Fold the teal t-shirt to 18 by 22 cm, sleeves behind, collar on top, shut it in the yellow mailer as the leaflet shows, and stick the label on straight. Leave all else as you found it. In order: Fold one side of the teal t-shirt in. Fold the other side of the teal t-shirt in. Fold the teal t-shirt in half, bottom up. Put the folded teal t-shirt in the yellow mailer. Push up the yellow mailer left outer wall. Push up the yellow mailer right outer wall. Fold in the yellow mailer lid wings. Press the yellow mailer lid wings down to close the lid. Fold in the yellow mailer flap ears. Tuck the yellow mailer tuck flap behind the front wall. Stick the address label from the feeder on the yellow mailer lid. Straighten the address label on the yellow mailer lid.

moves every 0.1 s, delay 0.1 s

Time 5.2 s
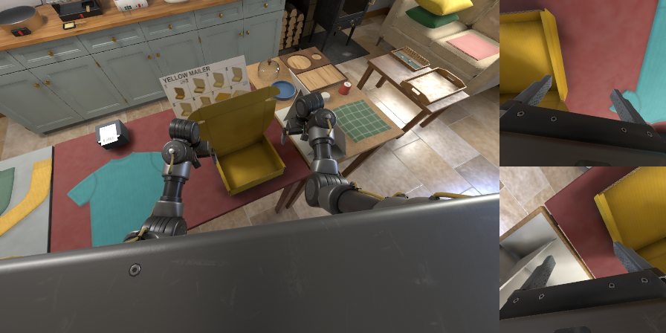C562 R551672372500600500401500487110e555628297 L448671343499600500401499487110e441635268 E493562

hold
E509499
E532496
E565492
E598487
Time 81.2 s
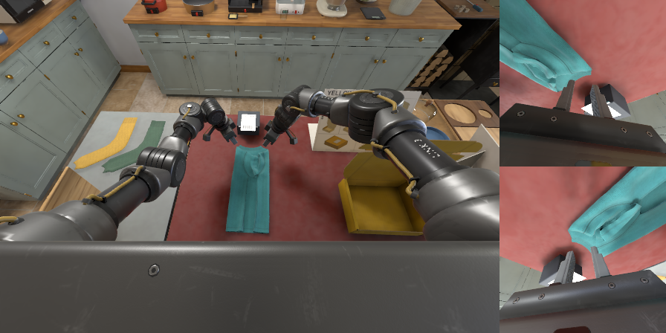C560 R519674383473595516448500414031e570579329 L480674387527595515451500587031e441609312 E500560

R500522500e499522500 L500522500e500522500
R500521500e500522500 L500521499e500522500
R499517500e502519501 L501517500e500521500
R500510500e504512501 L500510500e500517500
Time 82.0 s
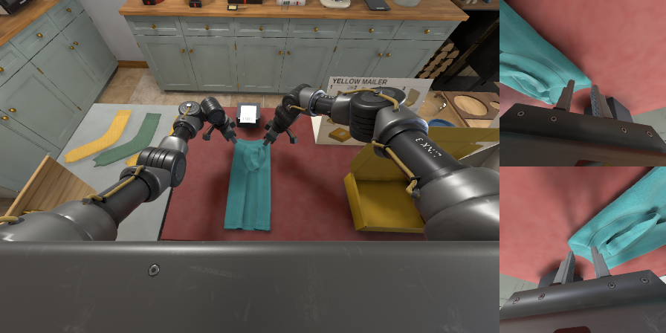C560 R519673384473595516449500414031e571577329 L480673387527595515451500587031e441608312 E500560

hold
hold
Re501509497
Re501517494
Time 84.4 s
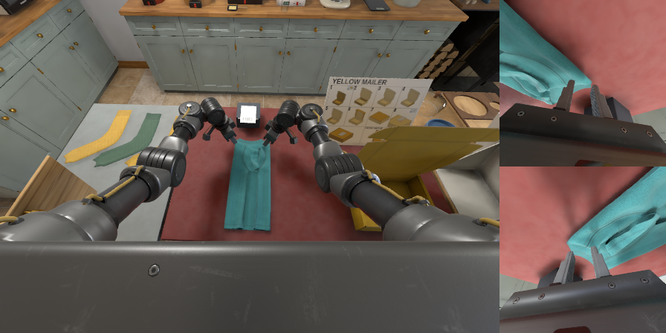C560 R519673383473595516449500414031e557613307 L480673387527595515451500587031e441608312 E500560

R500500500e486510487
Re492506493
hold
hold
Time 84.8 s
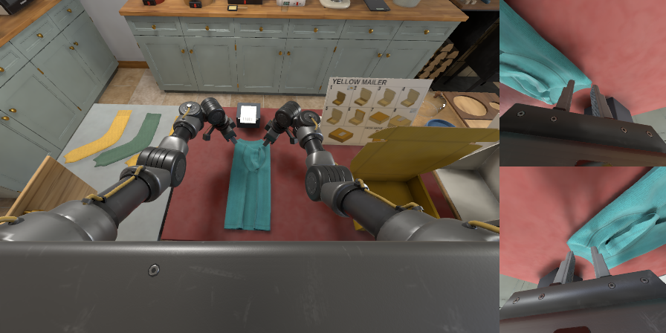C560 R520673383473595516449500414031e553616304 L480673387527595515451500587031e441608312 E500560

hold
hold
Le506507493
Le512512488
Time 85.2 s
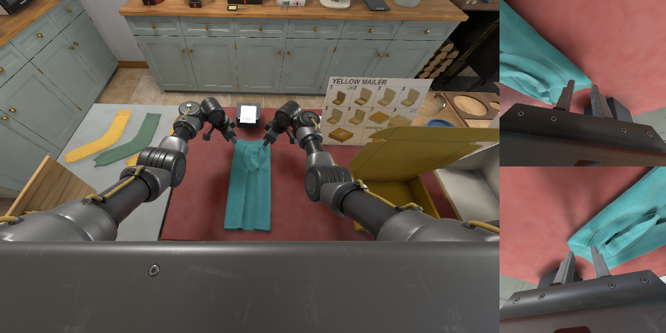C560 R519673383473595516449500414031e553616304 L480673387527595515451500587031e442609311 E500560

Le515514486
Le515512487
Le515510487
Le512507490
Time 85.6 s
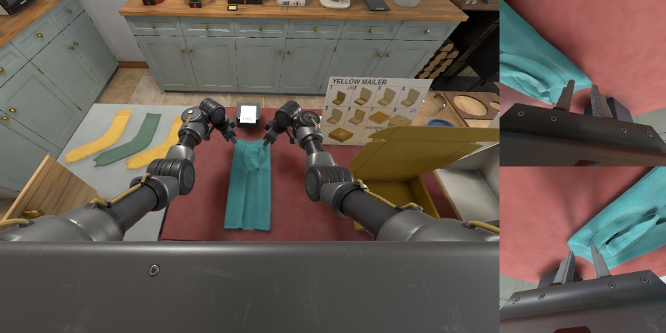C560 R519673384473595516449500414031e553616304 L480673387527595515451500587031e447613307 E500560

L500501499
hold
hold
R499503501 L502503502
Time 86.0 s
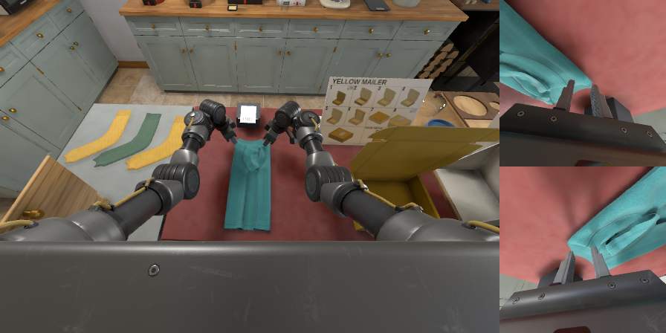C560 R519673384473595516449500414031e553616304 L480673387527595515451500587031e450614305 E500560

R498507502 L505507503
R498510503 L508510504
R498512503 L510511505
R498513503 L511512505
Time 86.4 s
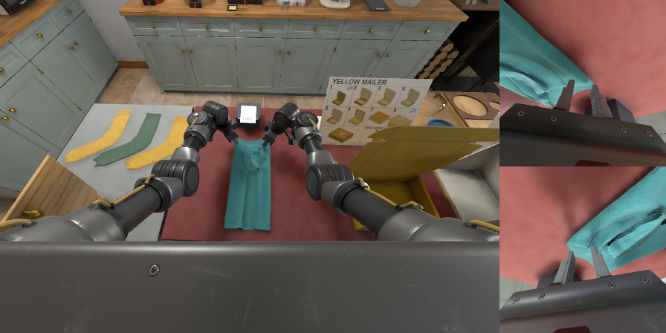C560 R519676385473595516449500414031e554615305 L482676388527595515451500587031e450613306 E500560

R498512503500500500503 L510512505501501499503
R498510503 L509510504
R498509503 L507508504500500500500
L504504502
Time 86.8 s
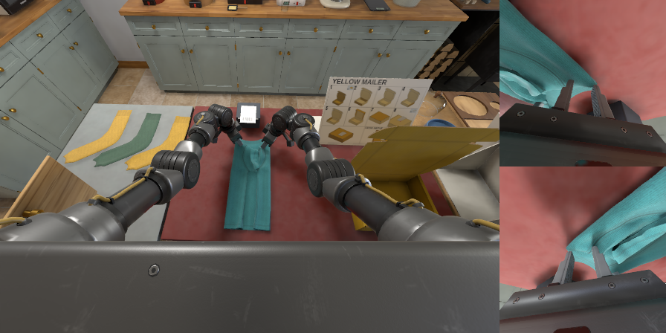C560 R518681386473595516449500414034e554613308 L487681390527595515452500588034e451606312 E500560

L501501501500500500497
R500499500500500500497
R500500499500500500496 L500500499500500500496
R499500500500500500509
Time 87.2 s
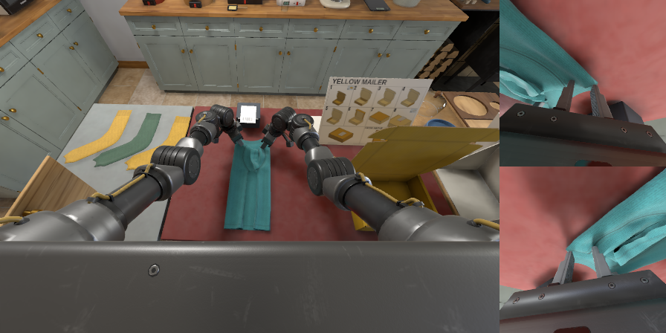C560 R518682386473595516449500414030e554612308 L487682391527595515452500588030e452605312 E500560

L500500500500500500503
R500499500
hold
hold
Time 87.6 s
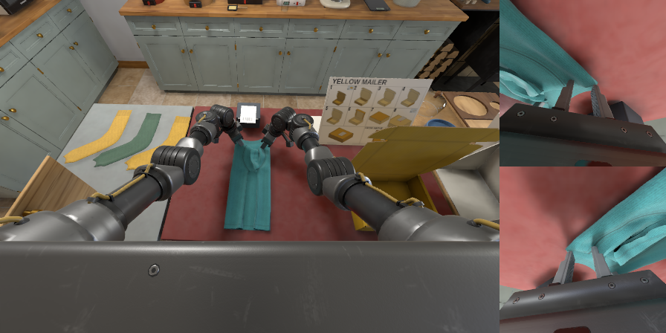C560 R517682386473595516449500414033e554612308 L487682391527595515452500588033e452605312 E500560

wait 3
R499500500 L500499499
hold
hold
R500499499
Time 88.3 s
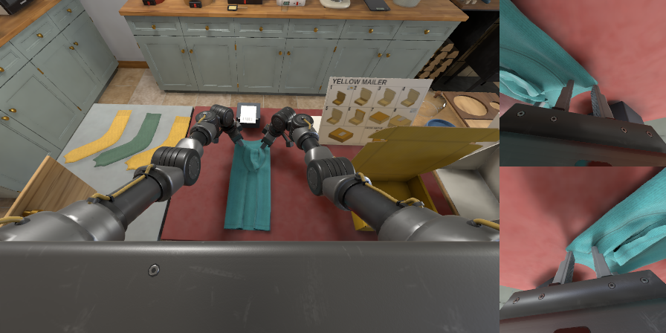C560 R517682386473595516449500414033e554612308 L487681390527595515452500588033e452606312 E500560

hold
hold
R500500500
R500501500 L500501500
R499502500 L501502500
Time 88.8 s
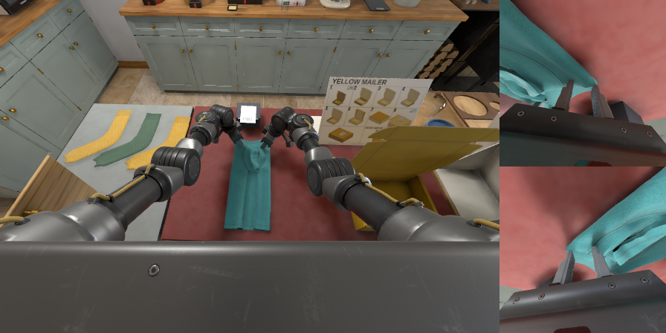C560 R517682386473595516449500414033e554613308 L487682390527595515452500588033e452606312 E500560

R499503501 L501503500
R499503501 L501503500
R499503501 L501504501
R499503500 L501503501
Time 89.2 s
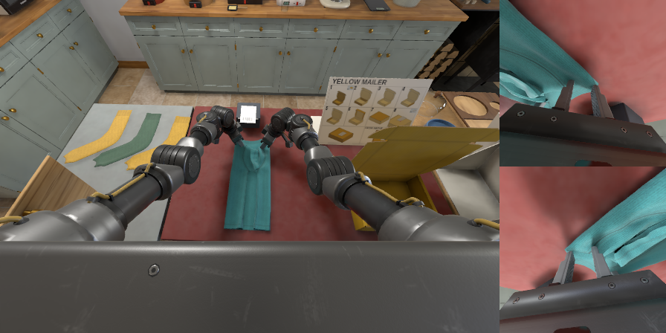C560 R517683386473595516449500414033e554612308 L487683390527595515452500588033e452605313 E500560

R499503501 L501503500
R499504500 L501504500
R499503500 L502504500
R499504500 L501503500
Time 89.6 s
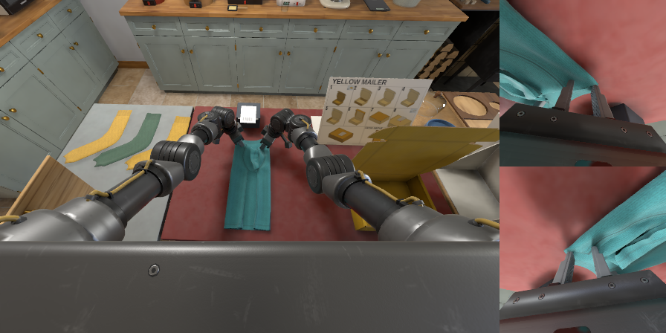C560 R516684387473595516449500414033e554611309 L488684391527595515452500588033e452602315 E500560

hold
hold
L501503500500500500500
hold
hold
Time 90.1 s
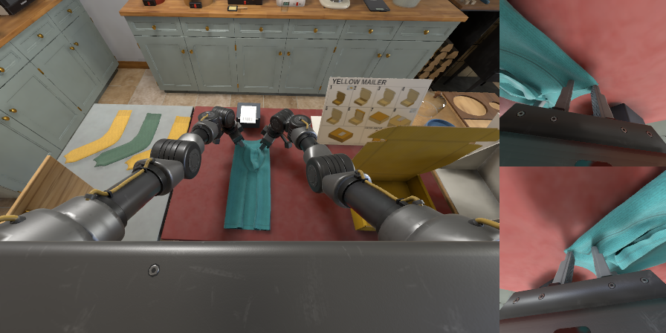C560 R516684387473595516449500414033e553611310 L488684392527595516452499588033e453602315 E500560

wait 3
R500504501
hold
R499504500500500500496 L501503499499500500496
R499504499
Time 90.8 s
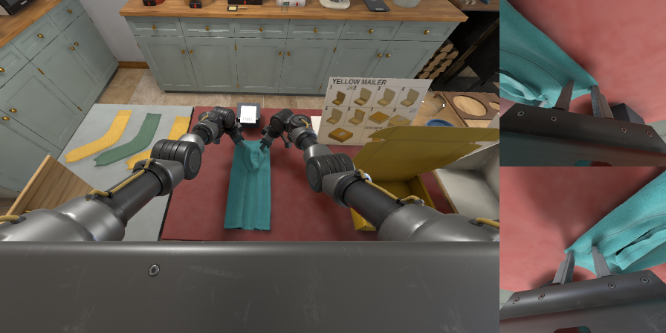C560 R516684387473595516449500414033e553610310 L488684392527595516452499588033e453602315 E500560

R499504499500500500492 L502504498500500500492
R499504498 L502504497
R499504498500501499496 L501504496499500500496
R498504497 L501504496
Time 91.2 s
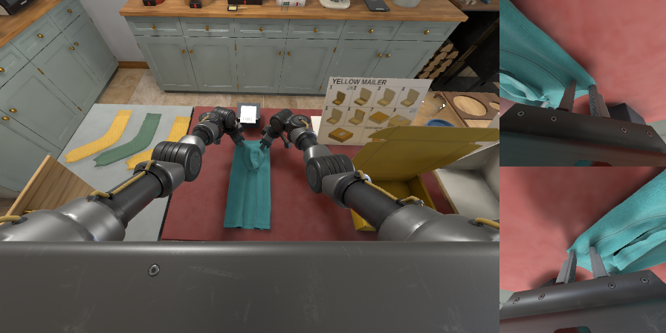C560 R516684387473595516449500414025e553611310 L488684391527595516452499588025e453603314 E500560

R499504497500500500496 L501504497499500500495
R498504497 L502505496
R499505498500500500495 L502505496500500499496
R498505497 L502504496
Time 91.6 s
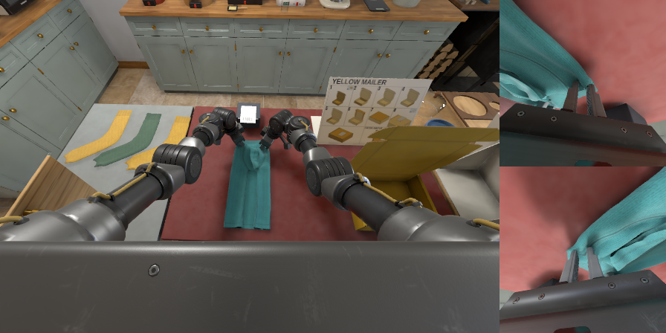C560 R515684386473595516448500414012e553613308 L489684390527595516452499588013e453606312 E500560

R499504497500500500497 L501504496499500500496
R499504497 L501505496
R499505498499500500497 L501505497499500500497
R499505498 L501505497
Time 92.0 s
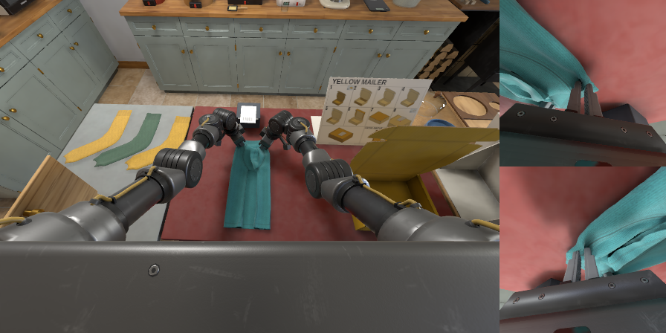C560 R515684385473595517448501414003e553614307 L489684389527595516452499588004e453607311 E500560

hold
hold
hold
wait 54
R500502498 L500503498
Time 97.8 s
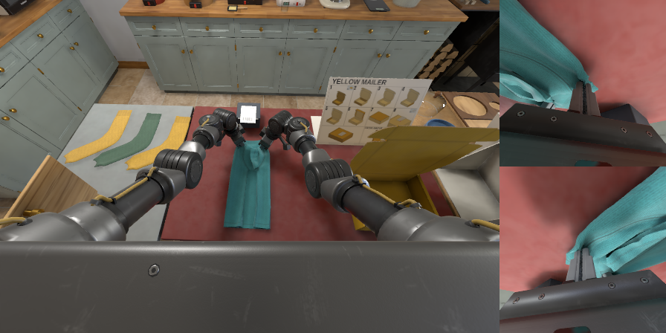C560 R515684385473595516448500414003e553614307 L490684389527595516452499588003e453607311 E500560

R500499498499499500500 L500500497
R500496497 L500497497498501500500
R500492496 L499493496
R500490495500499500500 L499490496
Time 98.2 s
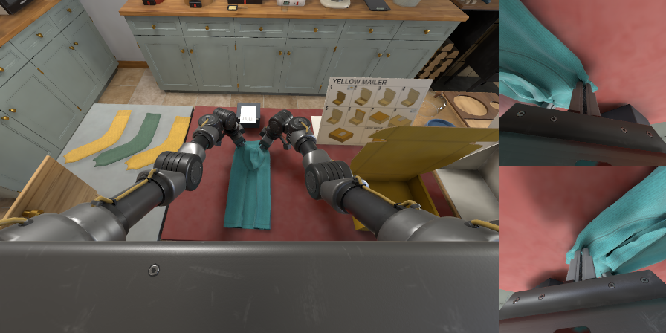C560 R515683383473595515449500414002e553614306 L489683388527595514452500588003e453608309 E500560

R500489495 L498490494500501500500
R500489493501497499500 L499488493501502500500
R500489492503496499500 L498489492502503500500
R500488490504496500500 L498489490503503500500
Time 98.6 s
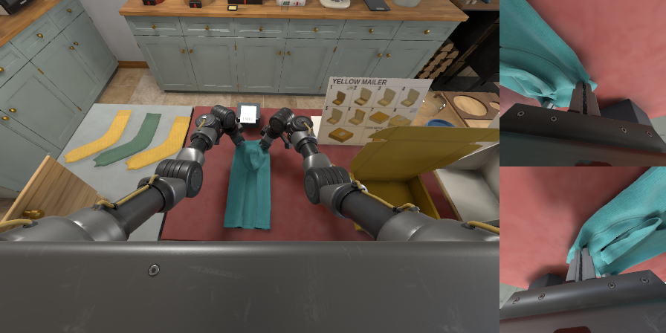C560 R515678381474595516452502412002e553618302 L489678385528595515455499589003e453614304 E500560

R500489488503497500500 L498488488504503501500
R501489488503497500500 L498488487504503501500
R501490489503498500500 L498490489503503500500
R501494493 L498495493501502500500
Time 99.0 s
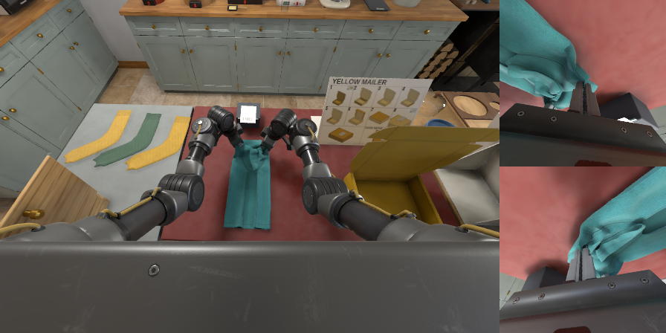C560 R515673376473594520456506411002e551623296 L488673380528594519459494591003e453620297 E500560

R500499497500499499500
hold
hold
hold
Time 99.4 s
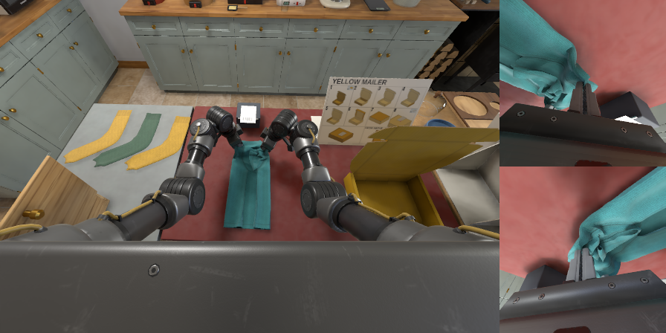C560 R515673375473594520457507410002e551623295 L488673379528594519459494591003e453621296 E500560

R500499500
L500499500e497498503
Le491496507
L500500501e486494511
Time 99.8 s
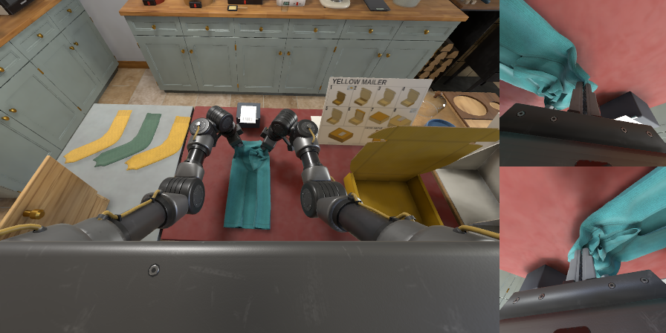C560 R515673375473594520457507410002e551623295 L488672380527594519459494591003e452620298 E500560

Le485492513
Le484490514
L501499500e483489515
Le483488515
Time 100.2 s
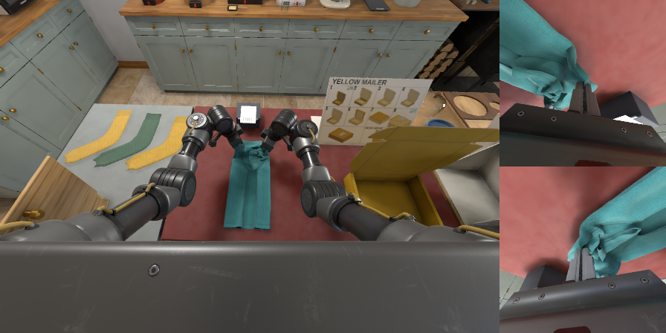C560 R515673375473594520457507410002e551623295 L488673380527594519459494591003e445616304 E500560

Le484487515
Le484486515
Le485486514
Le486485514
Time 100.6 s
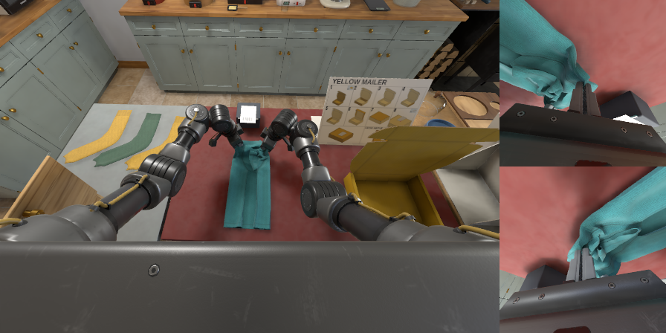C560 R515673375473594520457507410002e551623295 L488673380527594519459494591003e441612308 E500560

Le487484513
L500499500e488483513
Le489483512
L501499500e490483511
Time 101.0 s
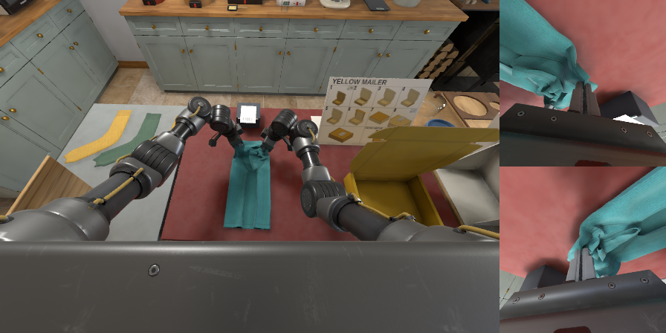C560 R515673375473594520457507410002e551623295 L488673380527594518459494591003e434604315 E500560

Le491483511
L501499500501501499500e491483512
Le491483511
Le495482510
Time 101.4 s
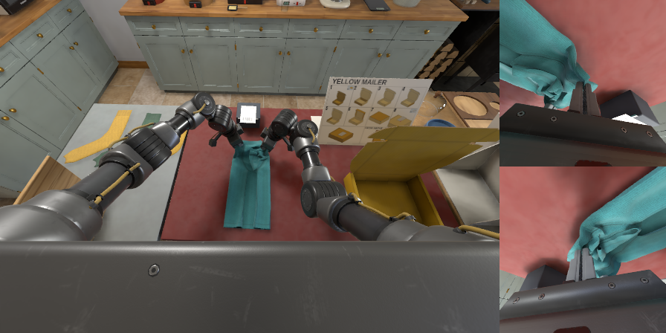C560 R515673375473594520457507410002e551623295 L488673379528594519460494591003e430598319 E500560

Le497482510
Le497478512
Re505499503 Le497476513
Re512495509 Le496476513
